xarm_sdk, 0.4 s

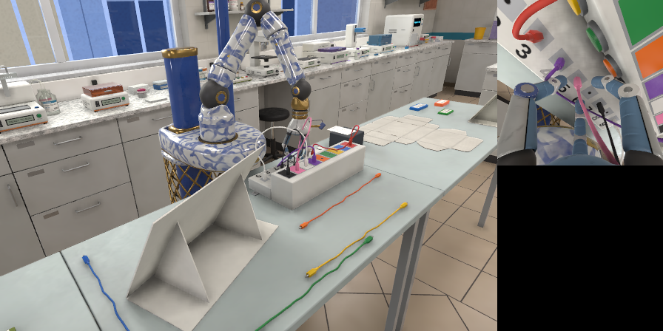R 305 201 85, 4 -8 -100, 41 -91 9, 43, tips 0 -32 147, 25 14 147, -25 15 147. Base. Camera 1073 -686 593, -70 58 -42, 65 76 -4
arm.set_servo_cartesian([305.0, 200.8, 85.3, 174.7, -0.2, 24.3])
arm.set_gripper_position(260)
arm.move_thumb(0.0, -31.6, 147.2)
arm.move_index(24.6, 14.5, 147.2)
arm.move_middle(-25.2, 14.5, 146.9)
base.move(0.0, 0.0, 0.0)

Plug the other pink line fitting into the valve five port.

arm.set_servo_cartesian([305.0, 201.3, 84.7, 174.7, -0.2, 24.4])
arm.set_gripper_position(405)
arm.move_thumb(0.0, -46.6, 145.2)
arm.move_index(34.0, 19.7, 146.3)
arm.move_middle(-34.0, 19.9, 146.8)
base.move(0.0, 0.2, 0.0)
